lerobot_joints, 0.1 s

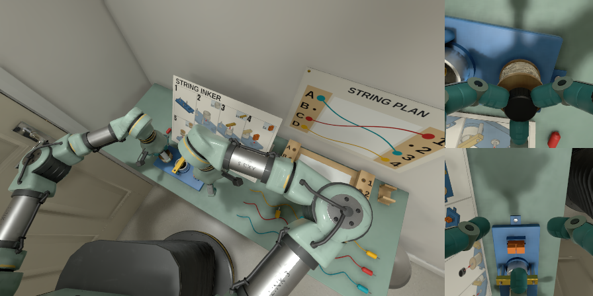R joints 102 47 -93 120 -116 111 93, 422 -211 180, 0 0 -100, -54 84 0, 62, tips 0 -39 147, 33 19 146, -34 20 146. L joints 80 12 -83 79 -138 114 132, 545 22 65, 0 0 -100, -25 97 0, 22, tips 0 20 132, 16 -9 131, -16 -9 131. Torso joints 327. Base. Camera 250 -300 793, 41 10 -91, 7 -99 -8
{"right_j1.pos": 102.4, "right_j2.pos": 47.5, "right_j3.pos": -93.1, "right_j4.pos": 119.7, "right_j5.pos": -116.0, "right_j6.pos": 110.9, "right_j7.pos": 93.5, "right_grip.pos": 44, "right_thumb_x.pos": 0.0, "right_thumb_y.pos": -39.2, "right_thumb_z.pos": 146.9, "right_index_x.pos": 33.5, "right_index_y.pos": 19.1, "right_index_z.pos": 146.1, "right_middle_x.pos": -34.1, "right_middle_y.pos": 19.5, "right_middle_z.pos": 146.2, "left_j1.pos": 80.3, "left_j2.pos": 12.1, "left_j3.pos": -82.7, "left_j4.pos": 78.8, "left_j5.pos": -138.2, "left_j6.pos": 114.0, "left_j7.pos": 132.4, "left_grip.pos": 15, "left_thumb_x.pos": 0.0, "left_thumb_y.pos": 20.3, "left_thumb_z.pos": 131.6, "left_index_x.pos": 15.9, "left_index_y.pos": -8.9, "left_index_z.pos": 131.3, "left_middle_x.pos": -16.0, "left_middle_y.pos": -8.9, "left_middle_z.pos": 131.2, "t1.pos": 327.3, "forward.pos": 0.0, "left.pos": 0.0, "turn_left.pos": 0.0}

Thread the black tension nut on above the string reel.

{"right_j1.pos": 102.4, "right_j2.pos": 47.5, "right_j3.pos": -93.1, "right_j4.pos": 119.7, "right_j5.pos": -116.0, "right_j6.pos": 110.9, "right_j7.pos": 93.5, "right_grip.pos": 44, "right_thumb_x.pos": 0.0, "right_thumb_y.pos": -39.2, "right_thumb_z.pos": 146.9, "right_index_x.pos": 33.1, "right_index_y.pos": 18.8, "right_index_z.pos": 146.1, "right_middle_x.pos": -34.2, "right_middle_y.pos": 19.7, "right_middle_z.pos": 146.2, "left_j1.pos": 79.8, "left_j2.pos": 12.2, "left_j3.pos": -82.7, "left_j4.pos": 78.8, "left_j5.pos": -138.4, "left_j6.pos": 113.5, "left_j7.pos": 132.5, "left_grip.pos": 5, "left_thumb_x.pos": 0.0, "left_thumb_y.pos": 13.2, "left_thumb_z.pos": 127.4, "left_index_x.pos": 6.5, "left_index_y.pos": -3.0, "left_index_z.pos": 125.3, "left_middle_x.pos": -6.5, "left_middle_y.pos": -3.4, "left_middle_z.pos": 124.7, "t1.pos": 327.3, "forward.pos": -0.1, "left.pos": 0.2, "turn_left.pos": 0.0}
